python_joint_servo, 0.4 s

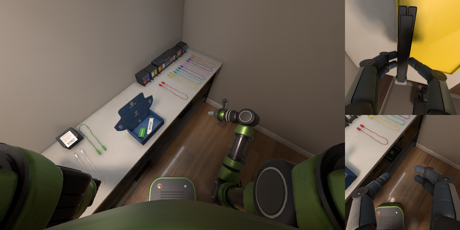R joints 22 -4 126 52 -97 69, 529 -268 1095, 67 0 -74, 2 -100 3, 50, tips 0 -34 146, 12 33 147, -12 33 146. L joints 81 17 77 -26 -112 -30, 101 725 904, -6 32 -95, -62 -75 -21, 20, tips 0 20 144, 12 -18 146, -12 -17 146. Torso joints 747. Base. Head 0 58. Camera 101 3 1739, 53 0 -85, 0 -100 0
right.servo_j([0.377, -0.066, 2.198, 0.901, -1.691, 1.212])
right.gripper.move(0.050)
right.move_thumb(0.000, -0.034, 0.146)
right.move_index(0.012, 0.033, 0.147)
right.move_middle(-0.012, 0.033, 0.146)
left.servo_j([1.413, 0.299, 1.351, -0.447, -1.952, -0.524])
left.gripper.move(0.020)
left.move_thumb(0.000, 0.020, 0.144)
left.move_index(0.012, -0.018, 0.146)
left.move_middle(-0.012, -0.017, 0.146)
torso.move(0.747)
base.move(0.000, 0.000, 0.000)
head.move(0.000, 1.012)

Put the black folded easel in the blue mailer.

right.move_middle(-0.012, 0.033, 0.147)
left.servo_j([1.264, 0.033, 1.704, -0.339, -1.918, -0.257])
left.gripper.move(0.006)
left.move_thumb(0.000, 0.006, 0.139)
left.move_index(0.012, -0.006, 0.142)
left.move_middle(-0.012, -0.005, 0.142)
head.move(0.003, 1.011)
